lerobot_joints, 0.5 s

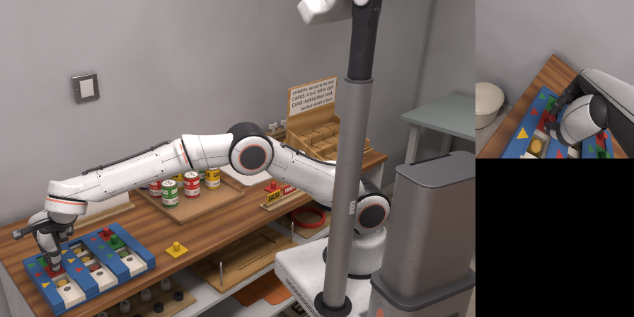R joints -77 52 55 -60 68 59, 351 757 62, 5 2 -100, 95 30 5, 3, tips 22 48 176, 23 82 178, 9 63 89, -14 60 80, -31 59 73. Torso joints 479. Base. Camera -713 709 820, 82 -38 -44, -42 -91 0
{"j1.pos": -77.2, "j2.pos": 51.9, "j3.pos": 54.7, "j4.pos": -59.6, "j5.pos": 68.0, "j6.pos": 58.8, "grip.pos": 2, "thumb_x.pos": 21.8, "thumb_y.pos": 48.3, "thumb_z.pos": 176.4, "index_x.pos": 22.6, "index_y.pos": 82.3, "index_z.pos": 177.9, "middle_x.pos": 9.4, "middle_y.pos": 63.4, "middle_z.pos": 89.5, "ring_x.pos": -14.5, "ring_y.pos": 59.9, "ring_z.pos": 79.9, "little_x.pos": -30.9, "little_y.pos": 59.1, "little_z.pos": 72.7, "t1.pos": 478.9, "forward.pos": 0.0, "left.pos": 0.0, "turn_left.pos": 0.0}

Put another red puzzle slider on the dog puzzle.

{"j1.pos": -77.2, "j2.pos": 51.4, "j3.pos": 54.9, "j4.pos": -59.6, "j5.pos": 68.3, "j6.pos": 58.6, "grip.pos": 7, "thumb_x.pos": 21.5, "thumb_y.pos": 42.7, "thumb_z.pos": 176.5, "index_x.pos": 21.5, "index_y.pos": 88.5, "index_z.pos": 178.1, "middle_x.pos": 9.4, "middle_y.pos": 62.8, "middle_z.pos": 90.4, "ring_x.pos": -14.2, "ring_y.pos": 59.4, "ring_z.pos": 80.8, "little_x.pos": -30.6, "little_y.pos": 58.6, "little_z.pos": 73.6, "t1.pos": 478.9, "forward.pos": 0.0, "left.pos": -0.1, "turn_left.pos": 0.0}
